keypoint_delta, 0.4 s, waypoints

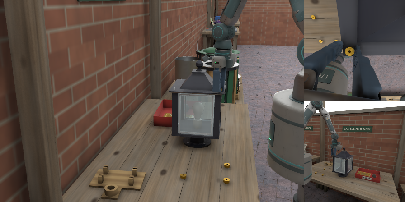R 297 380 1438, -1 100 0, 51 0 86, 32. Base. Camera 684, 0 29 96, 100 1 0

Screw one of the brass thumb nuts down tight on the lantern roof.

R492500505535500493466499506 B500500500
